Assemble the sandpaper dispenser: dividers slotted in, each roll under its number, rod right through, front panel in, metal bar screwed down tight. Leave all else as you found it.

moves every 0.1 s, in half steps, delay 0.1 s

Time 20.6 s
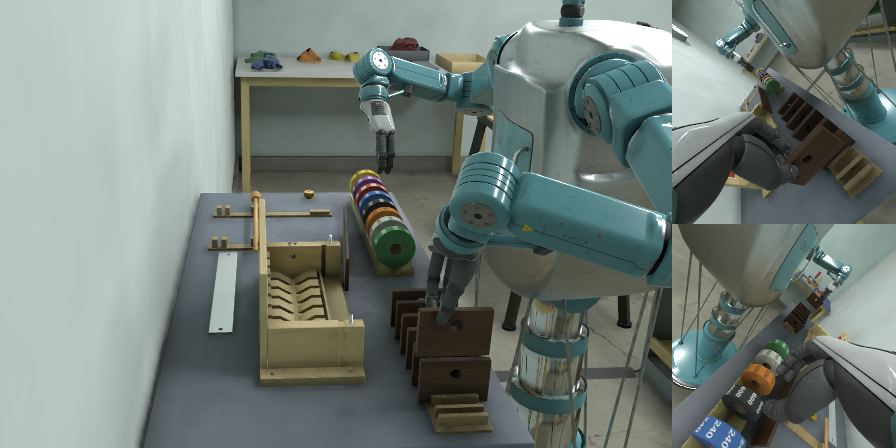C520 R527607648500600500510500401040t515519624i524574625m506574625e584575697 L533608476486599499508500400007t515465624i523443625m506444625e606570437

L438500551500498500500e427500500
L440502551e425546521
L430502560
L419502567
L416502570
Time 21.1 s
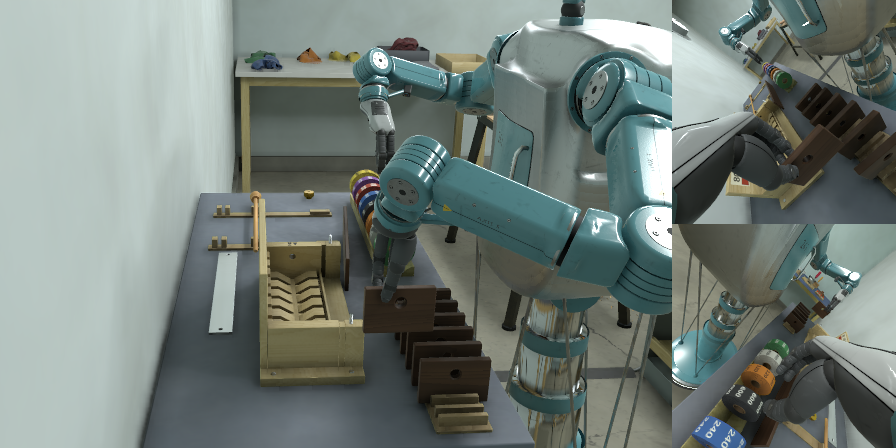C520 R527607648500600500510500401040t515519624i524574625m506574625e584575697 L515608491487599499509500400007t515465624i523443625m506444625e583579443

L417500572
L418500569501498502500
L421504566
L425512559
L434520546
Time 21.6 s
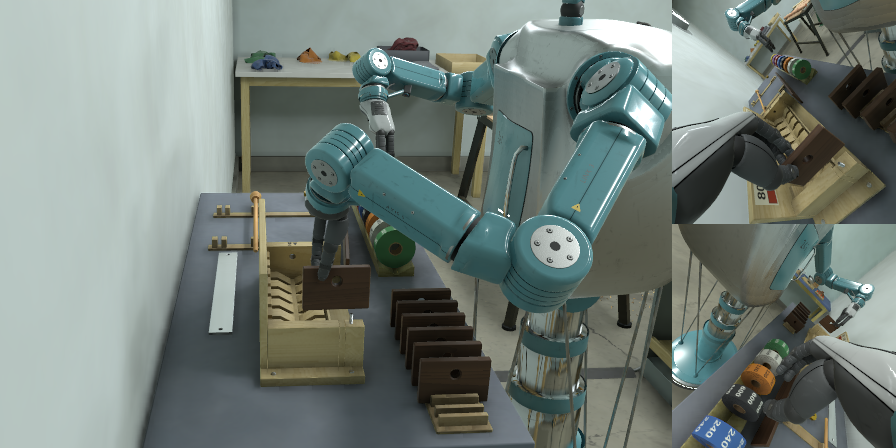C520 R527607648500600500510500401040t515519624i524574625m506574625e584575697 L494609509487599499510500400007t515465624i523443625m506444625e560585459

L453526526
L475526507
L492516500
L498506499t501486496m500509496
hold
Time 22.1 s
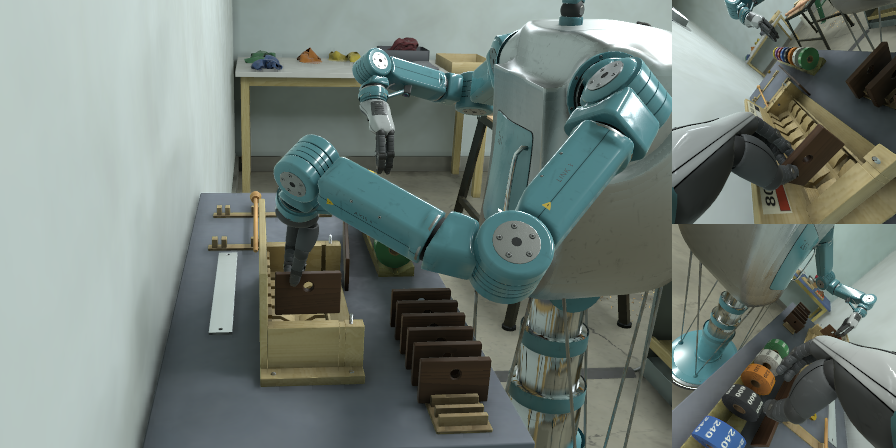C520 R527607648500600500510500401040t515519624i524574625m506574625e584575697 L487614512486599499510500401007t515465624i523444625m506444625e555586464

L500500500
hold
L498502499500502500500
L494502500502504499500
L492506500503504497500
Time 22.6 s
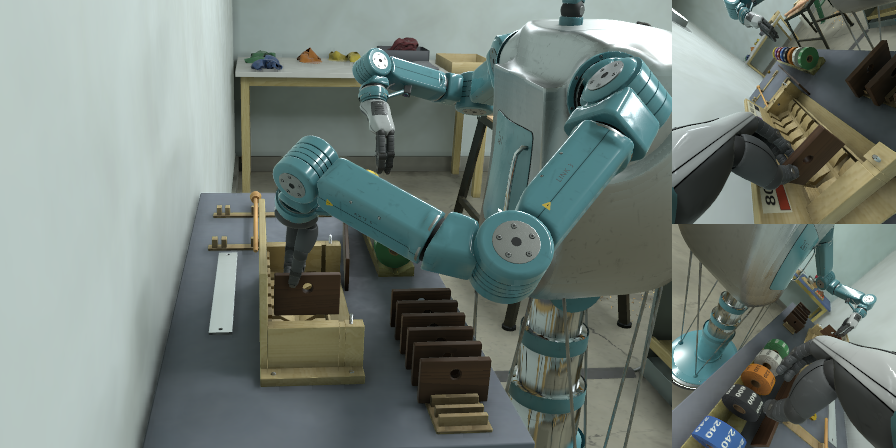C520 R527607648500600500510500401040t515519624i524574625m506574625e584575697 L486614512486599500509501400007t515466624i523444625m507445625e555586464

L494510500501504498500
L496512499
L498512501
L498510501
hold
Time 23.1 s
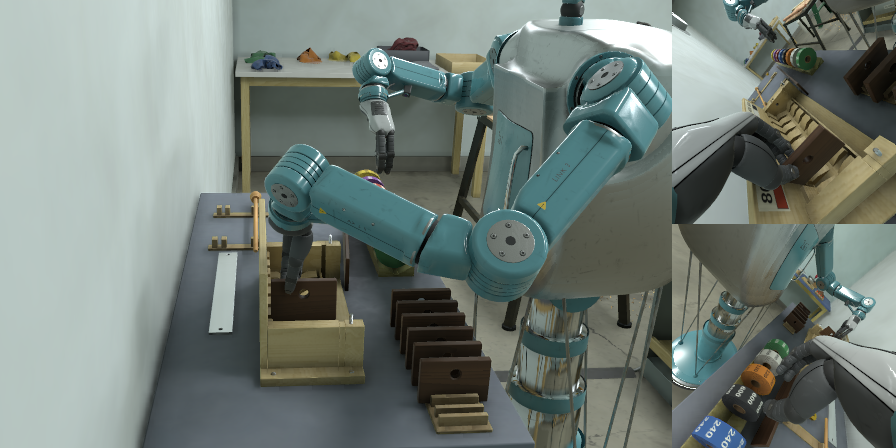C520 R527607648500600500510500401040t515519624i524574625m506574625e584575697 L485617512488599500507501400007t515466624i523444625m507445625e554586465

hold
hold
L500514500501500502500
L500528500499498502500
L502534499499498502500
L499536498
